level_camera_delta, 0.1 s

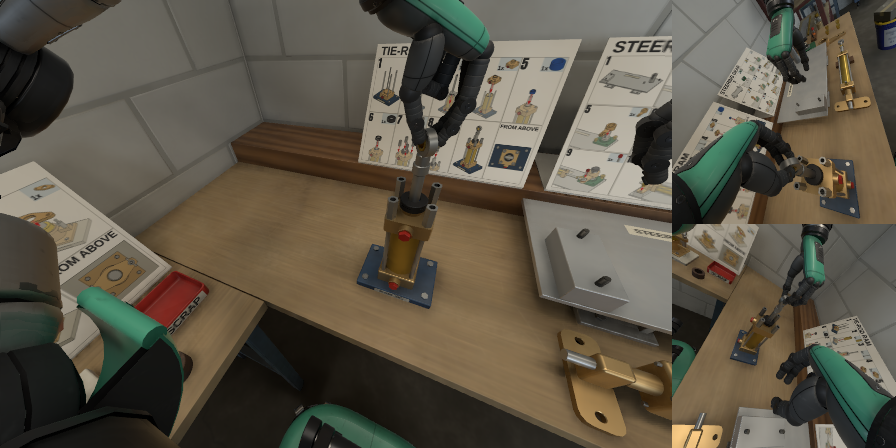R 316 135 175, 1 100 1, -73 -1 69, 26, tips 14 26 124, 24 67 125, 6 67 125, -10 40 66, -21 39 59. L 104 120 267, 0 100 1, -99 0 -17, 7, tips 15 -35 124, 25 -57 126, 6 -57 124, -9 -41 58, -21 -40 53. Base. Head 24 36. Camera 1256, -5 71 71, 100 7 0

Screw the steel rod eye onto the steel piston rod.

R500500500t500500500r500499499l500500500 L500501502500557499493t502474489i496515494m499510495r499499499l500499498 B500500500
